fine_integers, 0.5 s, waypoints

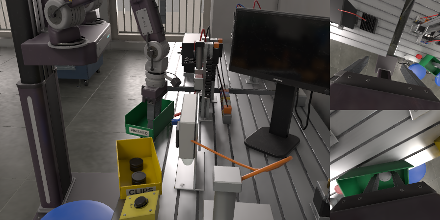R 376 -345 28, -5 2 -100, -34 -94 0, 39. L 400 110 306, 0 0 -100, 0 -100 0, 110. Camera 426 -1397 569, -1 91 -43, 100 1 0
37551,-34537,2755,-30861,5422,872,3867,40001,11005,30613,31408,9,-14,11000

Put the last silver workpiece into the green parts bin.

37554,-34530,1858,-30892,5439,797,5267,39907,11017,30646,31403,9,7,11000
